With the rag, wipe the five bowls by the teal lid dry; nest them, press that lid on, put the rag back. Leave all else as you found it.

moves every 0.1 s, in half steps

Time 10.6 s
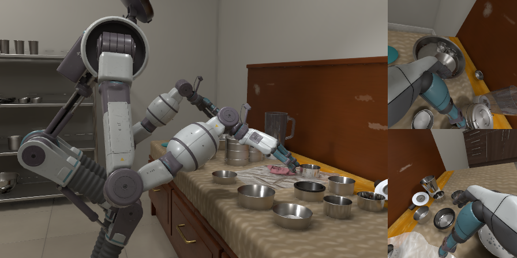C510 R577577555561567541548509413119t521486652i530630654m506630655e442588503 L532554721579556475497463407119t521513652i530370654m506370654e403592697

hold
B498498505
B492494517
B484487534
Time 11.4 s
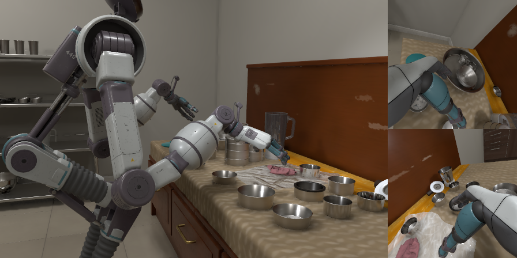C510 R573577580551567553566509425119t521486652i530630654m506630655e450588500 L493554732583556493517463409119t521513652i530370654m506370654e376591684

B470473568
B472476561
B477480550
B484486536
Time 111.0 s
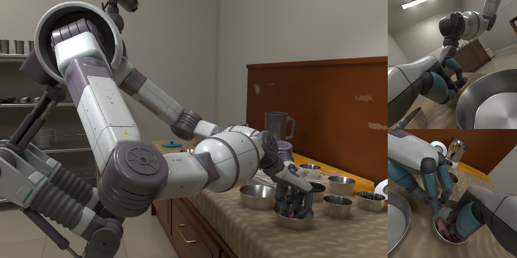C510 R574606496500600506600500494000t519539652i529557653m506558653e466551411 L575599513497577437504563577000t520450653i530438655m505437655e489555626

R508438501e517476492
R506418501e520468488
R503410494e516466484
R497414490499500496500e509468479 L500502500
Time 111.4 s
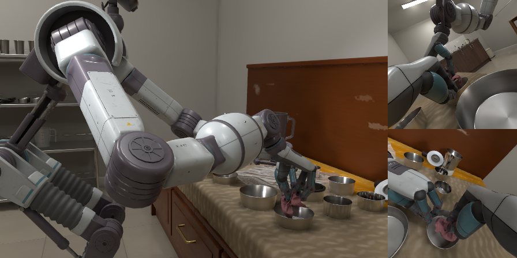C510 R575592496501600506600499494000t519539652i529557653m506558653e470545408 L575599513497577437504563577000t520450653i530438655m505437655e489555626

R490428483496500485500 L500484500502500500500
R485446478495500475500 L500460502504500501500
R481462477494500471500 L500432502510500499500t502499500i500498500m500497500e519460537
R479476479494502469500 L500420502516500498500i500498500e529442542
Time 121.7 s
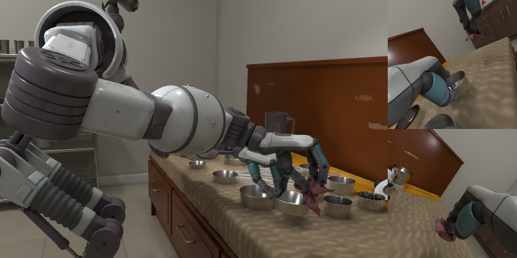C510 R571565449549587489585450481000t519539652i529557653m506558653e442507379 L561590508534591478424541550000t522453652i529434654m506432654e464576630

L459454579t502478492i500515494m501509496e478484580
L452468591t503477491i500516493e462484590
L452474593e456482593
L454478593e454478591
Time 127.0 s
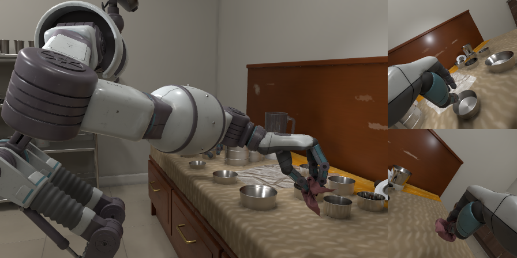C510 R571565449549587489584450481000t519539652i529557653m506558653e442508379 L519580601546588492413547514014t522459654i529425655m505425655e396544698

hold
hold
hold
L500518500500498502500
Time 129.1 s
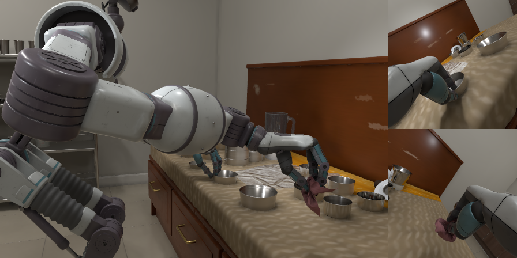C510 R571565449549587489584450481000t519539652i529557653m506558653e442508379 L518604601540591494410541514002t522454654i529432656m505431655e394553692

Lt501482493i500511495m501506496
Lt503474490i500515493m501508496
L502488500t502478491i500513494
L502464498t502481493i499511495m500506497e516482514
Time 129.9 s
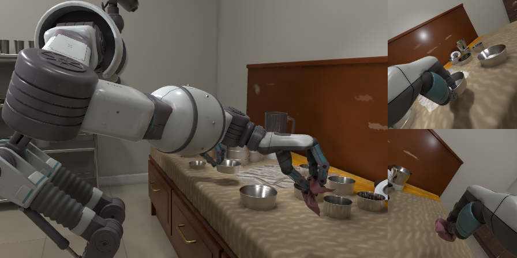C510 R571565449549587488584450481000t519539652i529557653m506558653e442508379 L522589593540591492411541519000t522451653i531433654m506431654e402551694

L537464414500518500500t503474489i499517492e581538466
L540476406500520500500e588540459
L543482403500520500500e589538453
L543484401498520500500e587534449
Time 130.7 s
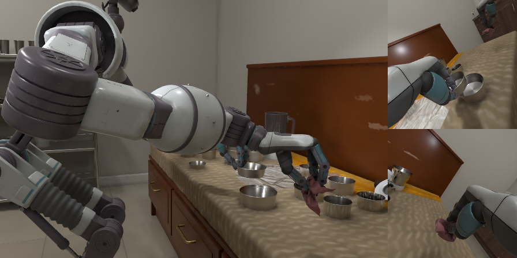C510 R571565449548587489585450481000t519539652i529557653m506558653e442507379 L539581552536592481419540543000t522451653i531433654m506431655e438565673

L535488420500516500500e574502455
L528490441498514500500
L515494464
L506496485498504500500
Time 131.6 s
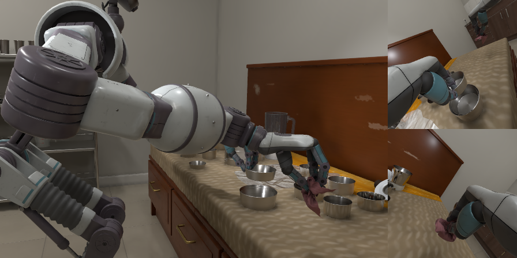C510 R571565449549587489585450481000t519539652i529557653m506558653e441507379 L544579541534591478423540550000t522451653i531433654m506431655e451565665

L502530498510500515500
L504542497514500520500
L504544497515500524500
L504540497517500526500m500510495
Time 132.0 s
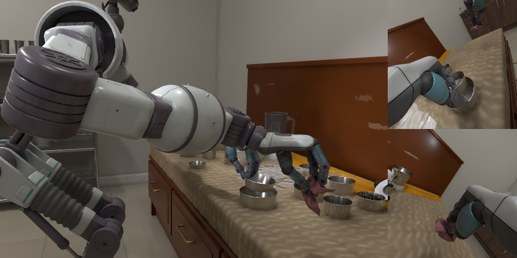C510 R571565449549587489585450481000t519539652i529557653m506558653e442507379 L544587541521597486419525553000t522451653i531433654m506431655e457564662

L504532497515500524500
L504526499510500515500e530490484
L502524500505500509500e515496492
L500514500e504500497
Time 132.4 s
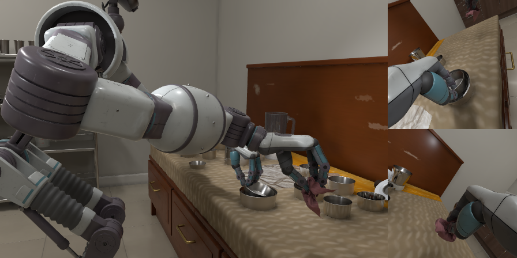C510 R571565449549587489585450481000t519539652i529557653m506558653e442507379 L545594541508599494417510554000t522451653i530433654m506431654e464562658

hold
hold
L500500500
hold
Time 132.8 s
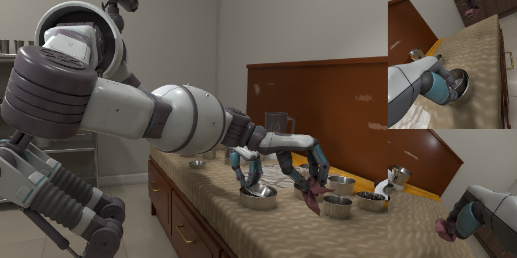C510 R571565449549587489585450481000t519539652i529557653m506558653e442507379 L545595541508600494417510554000t522451653i530433654m506431654e464562658

Le484524484
Le466546465
L498500498502500500500e458556454
Le458556450
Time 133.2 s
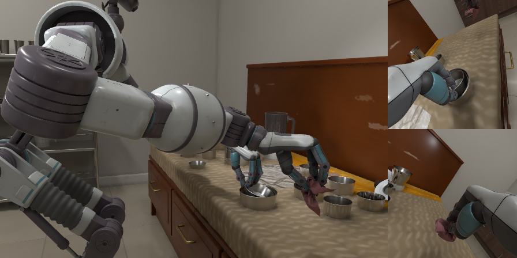C510 R571565449549587489585450481000t519539652i529557653m506558653e442507379 L545594540508600495417509554000t522451653i530433654m506431654e458569652

L500500500e456556448
Le455552446
Le455550442
Le456548436
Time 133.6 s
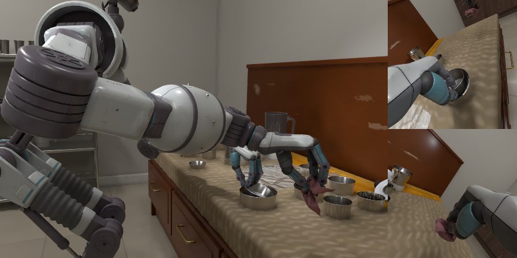C510 R571565449549587489585450481000t519539652i529557653m506558653e441507379 L545595541508600495417509554000t522451653i530433654m506431654e449580641

Le456546432
Le459540430
Le467530443
L498500500
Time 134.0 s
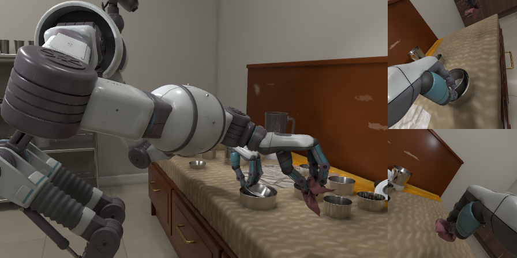C510 R571565449549587489585450481000t519539652i529557653m506558653e441507379 L545595541508600495417509554000t522451653i530433654m506431654e441589627

hold
hold
hold
Lt502482493i499512495m501507496
Lt501495498i500504499m500502499
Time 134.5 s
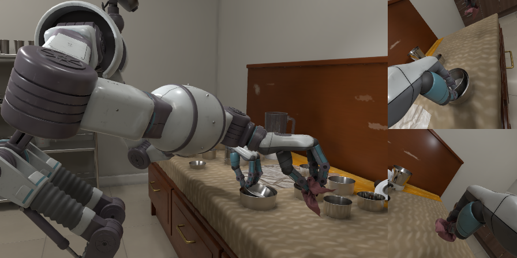C510 R571565449549587489585450481000t519539652i529557653m506558653e441507379 L544595541508600495417509554000t522451653i530433654m506431654e440589627

Lt500501500i500499500m500499500
hold
Li500499500m500499500
Lt500500499i500499500m500499500
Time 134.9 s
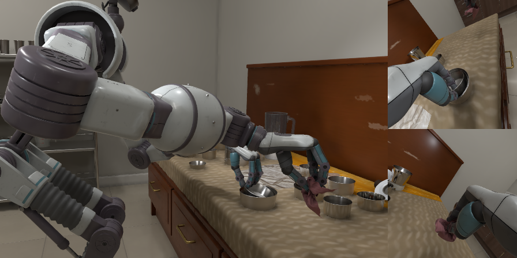C510 R571565449549587489585450481000t519539652i529557653m506558653e441507379 L545595541508600495417509554003t522453653i531431655m506430655e440589627

Lt500503500i500497500m500497500
Lt500506500i500494500m500494500
Lm500495500
Lt499504500i499497500m500498500
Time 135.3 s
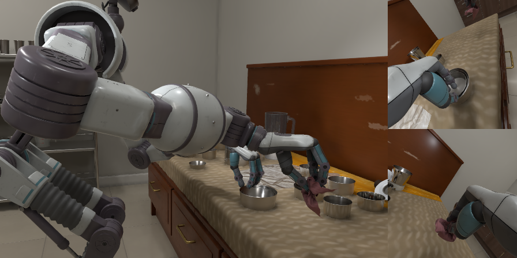C510 R571565449549587489585450481000t519539652i529557653m506558653e441507379 L544594541508600495417509554013t522459653i531425655m506424655e440589627

L500496500t499501500
L500476502
L496456512500498500500
L487446535500492498500
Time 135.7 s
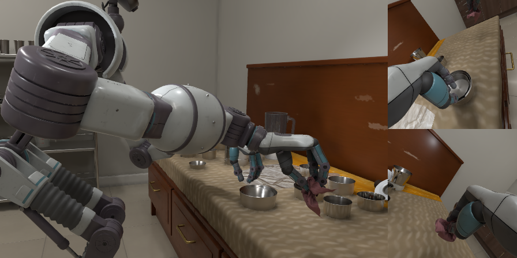C510 R571565449549587489585450481000t519539652i529557653m506558653e441507379 L544590542508600495416510554014t521459653i530425655m506425655e442588627

L476454561501486496500
L467472584501482494500
L463490598501478492500
L461498602501478492500
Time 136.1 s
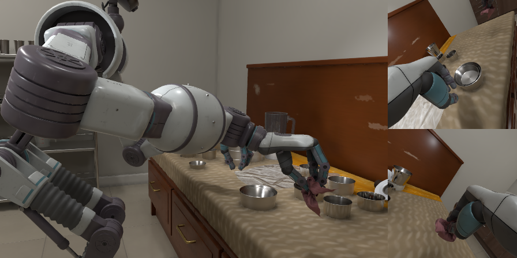C510 R571565449549587490585450481000t519539652i529557653m506558653e441507379 L537583561514599496410514541014t521459653i530425655m506425655e432589636

L461500600501478494500
L463500600501478494500
R500500500498502500500 L463502602501478494500
L461502602503478492500
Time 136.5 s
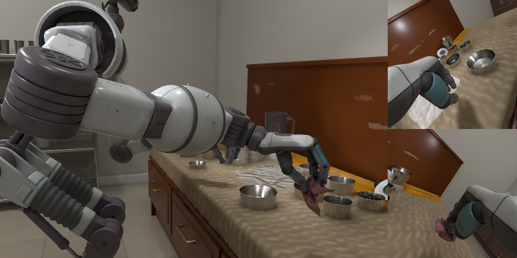C510 R571565449549587489584450481000t519539652i529557653m506558653e442507379 L529583583519598499405519526014t521459653i530425655m506425655e414588648

L461500602503476492500
R500500500500500500500 L463500600503476492500
L463500600501478492500
L461500600501478492500
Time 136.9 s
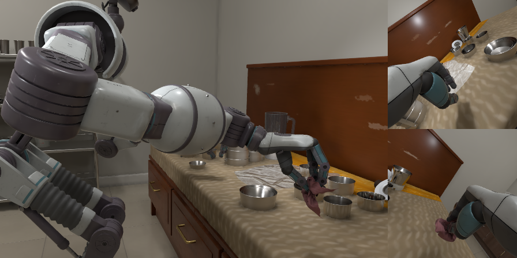C510 R571565449549587489584450481000t519539652i529557653m506558653e442507379 L522582604525597503404525510014t521459653i530425655m506425655e394584656

L461500602503478494500
L463500600503478494500
L463500600501476492500
L463500602501476492500
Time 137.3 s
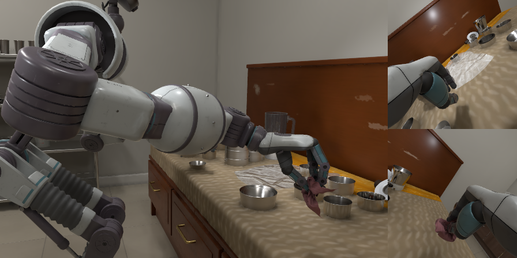C510 R571565449549587489584450481000t519539652i529557653m506558653e442507379 L514582626529595507405530494014t521459653i530425655m506425655e375577661

L461500602503476492500
L461502600503478492500
L463502600503478492500
L463500600503476494500
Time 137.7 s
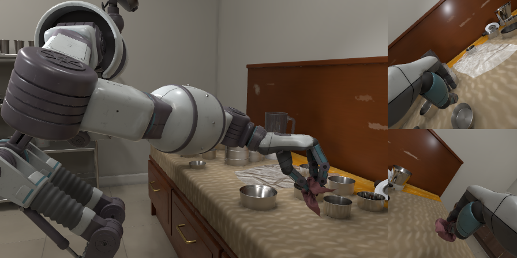C510 R571565449549587489584450481000t519539652i529557653m506558653e442507379 L507582645532594512408534482014t521459653i530425655m506425655e357571661

L463500600501476494500
L463500602501476492500e443484476
L463502602503476492500
L463502600503476492500
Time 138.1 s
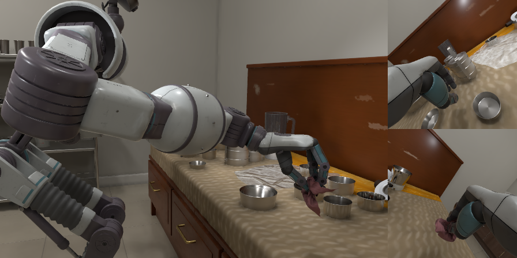C510 R571565449549587489584450481000t519539652i529557653m506558653e442507379 L498581669535592519415539465014t521459653i530425655m506425655e345567657

L463500600503476492500
L463500600503478492500
L463502600501478494500
L463502598501478494500e483502478
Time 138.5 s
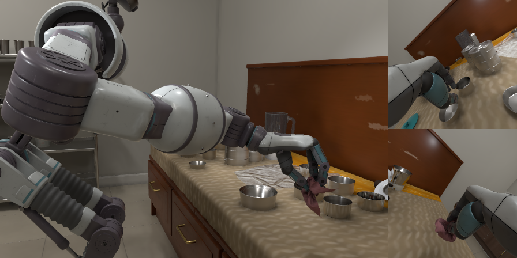C510 R571565449549587489584450481000t519539652i529557653m506558653e442507379 L490581691536590525424544452014t521459653i530425655m506425655e338566651

L466500588501478492500e489506478
L473502569503482494500e494508481
L482500548502488496500e500508486
L491500525e503506490
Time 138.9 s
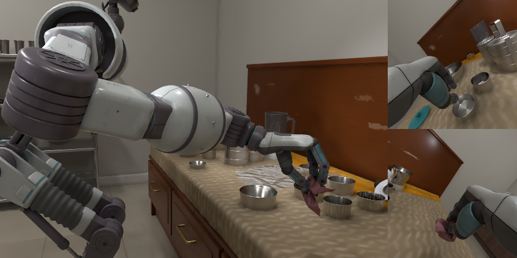C510 R571565449549587489584450481000t519539652i529557653m506558653e442507379 L485581703537588529431547445014t521459653i530425655m506425655e336567648

Le503504494
hold
hold
hold
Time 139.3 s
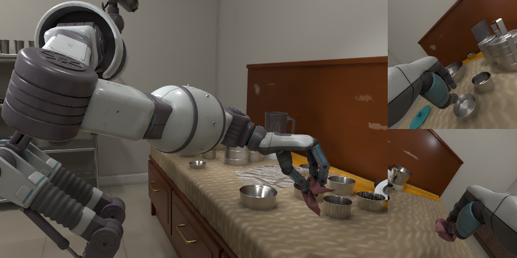C510 R571565449549587489584450481000t519539652i529557653m506558653e442508379 L485581704537588529431547445014t521459653i530425655m506425655e336567648

L500504500
L498518502498500502500
L496538503495500505500
L493558505495500507500
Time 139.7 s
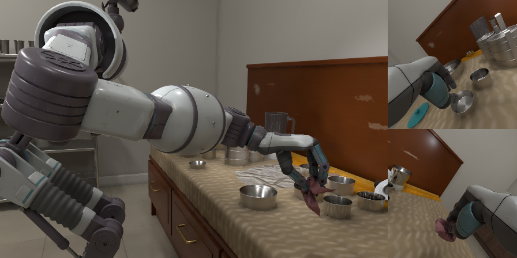C510 R571565449549587489584450481000t519539652i529557653m506558653e442508379 L484585705535589528430545444014t521459653i530425655m506425655e336567647

L491572505493500509500
L493574505495500507500
L496568503498500504500
L498552500
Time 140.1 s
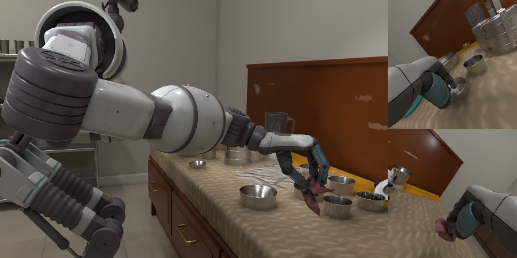C510 R571565449549587489584450481000t519539652i529557653m506558653e442508379 L483600706531592525428540442014t521459653i530425655m506425655e337569645

L500536498e501504492
L500518500
hold
L500500500
hold
Lt500499500i500501500m500502500
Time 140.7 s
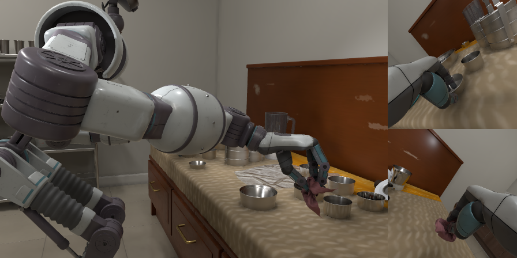C510 R571565449549587489584450481000t519539652i529557653m506558653e442508379 L483605705531592525428539442014t521459653i530425655m506425655e337570644

Lt500496500i500505500m500505500
Lm500505500
Lt500496500i500505500m500505500
Lt500496500i500505500m500505500
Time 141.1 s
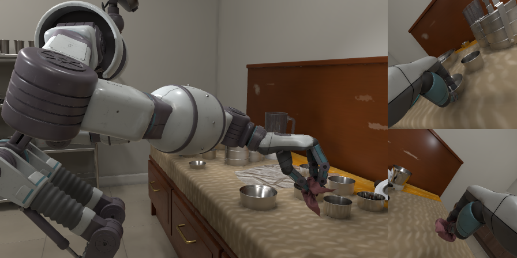C510 R571565449549587489584450481000t519539652i529557653m506558653e442508379 L483605705531592525428539442005t521455653i530430655m506431655e337570644

Li500505500m500505500
Lt500501500i500502500m500501500
Lt501491497i500506497m500503498
Lt502480492i500512494m500506496
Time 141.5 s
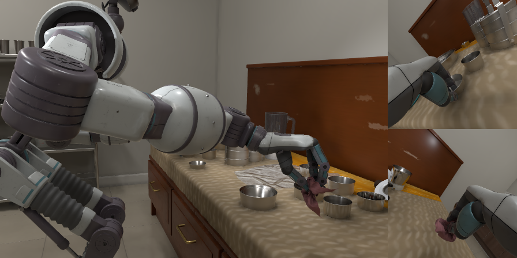C510 R571565449549587489584450481000t519539652i529557653m506558653e442508379 L483605705531592525428539442002t522455653i530433655m506432655e337570644

Lt503472489i499516493m501509495
L500496500t503474489
L500476498t503475490
L503452494i500516493
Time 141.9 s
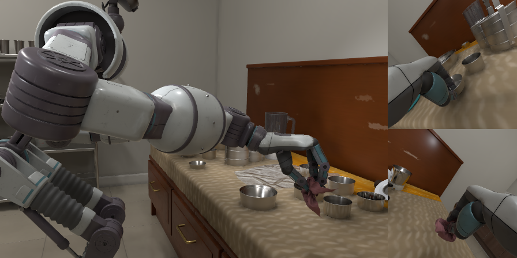C510 R571565449549587489584450481000t519539652i529557653m506558653e442508379 L483603705531592525428539442000t522452652i528433654m506433654e336569644

L509434479500504500500
L516430458500510502500
L525446431500516502500
L534468412500520500500
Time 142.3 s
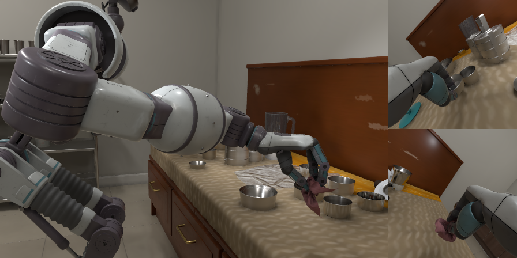C510 R571565449549587489584450481000t519539652i529557653m506558653e442508379 L487590694532592522424539448000t522452652i528434654m506433654e336566650

L539484400500522500500
L539492398498522500500
L540496396498524500500
L540496396498524500500e522504519
